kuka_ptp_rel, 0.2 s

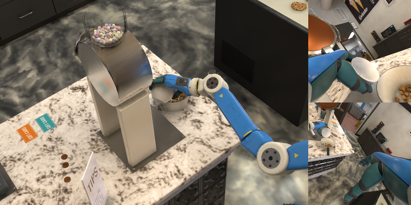R joints -7 124 23 111 108 -58 34, 509 -340 395, 0 0 -100, 100 0 0, 96, tips 15 -12 123, 21 106 124, 4 106 125. L joints 52 16 -38 67 -17 -52 74, 808 46 142, 59 -5 -80, -79 -19 -58, 81, tips 15 -1 124, 21 -102 125, 4 -92 126. Torso joints 730. Base. Camera 321 1018 1282, 32 -59 -74, -91 -40 -8

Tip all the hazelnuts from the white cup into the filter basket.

R: PTP_REL {A1 0.01, A2 -0.02, A3 0.00, A4 -0.04, A5 0.02, A6 -0.03, A7 -0.05}
L: PTP_REL {A1 -2.22, A2 1.08, A3 3.33, A4 2.52, A5 4.08, A6 2.14, A7 2.05}
L: GRIP(66.5)
